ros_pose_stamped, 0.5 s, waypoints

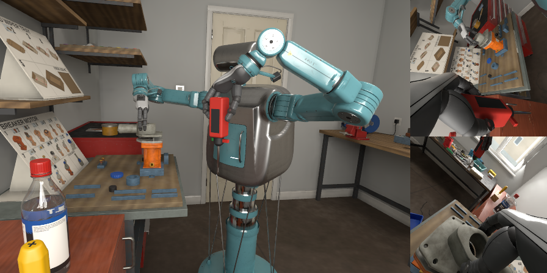R 444 -213 228, -2 1 -100, 51 86 0, 56, tips 15 11 125, 21 82 125, 4 81 125. L 459 270 324, 35 9 -93, -23 97 0, 36, tips 17 -21 124, 22 -72 126, 5 -72 126. Base. Camera 916 751 392, -64 -75 -19, -76 64 3
right_pose: {position: {x: 0.4444, y: -0.2133, z: 0.2279}, orientation: {x: -0.263, y: -0.965, z: -0.001, w: 0.011}}
right_gripper: {position: 0.0555}
right_thumb: {thumb_x: 0.0152, thumb_y: 0.0109, thumb_z: 0.1245}
right_index: {index_x: 0.0212, index_y: 0.0816, index_z: 0.1253}
right_middle: {middle_x: 0.0042, middle_y: 0.0811, middle_z: 0.1252}
left_pose: {position: {x: 0.4588, y: 0.2698, z: 0.3245}, orientation: {x: -0.114, y: 0.976, z: 0.022, w: 0.184}}
left_gripper: {position: 0.0361}
left_thumb: {thumb_x: 0.0167, thumb_y: -0.0209, thumb_z: 0.1244}
left_index: {index_x: 0.0219, index_y: -0.0721, index_z: 0.1256}
left_middle: {middle_x: 0.0047, middle_y: -0.0718, middle_z: 0.1258}
base: {forward: 0.0000, left: 0.0000, turn_left: 0.000}

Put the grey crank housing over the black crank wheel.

right_pose: {position: {x: 0.4436, y: -0.2129, z: 0.2194}, orientation: {x: -0.263, y: -0.965, z: -0.001, w: 0.011}}
right_gripper: {position: 0.0409}
right_thumb: {thumb_x: 0.0173, thumb_y: 0.0385, thumb_z: 0.1196}
right_index: {index_x: 0.0204, index_y: 0.0627, index_z: 0.1224}
right_middle: {middle_x: 0.0048, middle_y: 0.0708, middle_z: 0.1233}
left_pose: {position: {x: 0.4582, y: 0.2696, z: 0.3256}, orientation: {x: -0.114, y: 0.976, z: 0.022, w: 0.184}}
left_gripper: {position: 0.0213}
left_thumb: {thumb_x: 0.0187, thumb_y: -0.0477, thumb_z: 0.1165}
left_index: {index_x: 0.0203, index_y: -0.0529, index_z: 0.1198}
left_middle: {middle_x: 0.0041, middle_y: -0.0642, middle_z: 0.1231}
base: {forward: 0.0001, left: -0.0001, turn_left: 0.000}
